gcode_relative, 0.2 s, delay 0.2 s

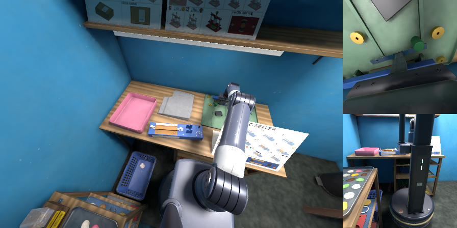R 752 -109 809, 18 0 -98, 1 100 0, 0. Base. Head 14 56. Camera 11 170 1603, 54 14 -83, 24 -97 0

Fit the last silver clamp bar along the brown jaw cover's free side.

G91 G1 X-0.4 Y-0.3 Z3.8 A0.0 B0.0 C0.0 S22.0
